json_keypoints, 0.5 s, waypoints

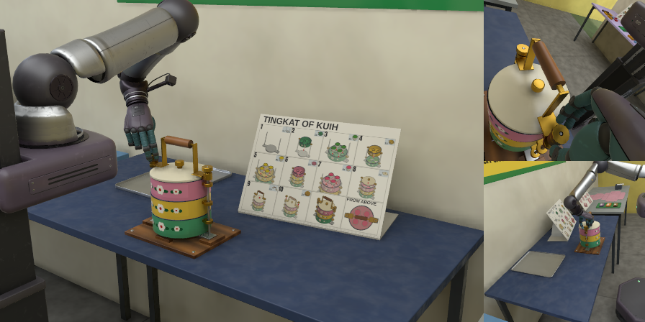R 468 155 210, 12 -12 -99, -73 -69 0, 30, tips 15 24 125, 24 69 126, 7 69 126, -10 40 65, -21 39 58. Base. Camera -583 -958 659, 75 58 -30, 61 -79 -1
{"arm": {"points": [453.9, 169.8, 328.4, 486.5, 172.4, 210.3, 450.2, 138.1, 210.0], "thumb": [14.8, 24.2, 124.7], "index": [24.2, 69.1, 125.6], "middle": [6.6, 69.1, 125.9], "ring": [-9.9, 40.1, 64.6], "little": [-21.1, 38.9, 58.4]}, "base": [0.0, 0.0, 0.000]}

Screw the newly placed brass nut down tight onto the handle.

{"arm": {"points": [451.1, 166.7, 328.4, 481.5, 174.1, 210.2, 455.4, 135.4, 210.3], "thumb": [14.8, 27.2, 124.7], "index": [24.2, 66.1, 125.6], "middle": [6.6, 66.2, 125.9], "ring": [-9.9, 40.2, 66.2], "little": [-21.5, 39.3, 59.7]}}
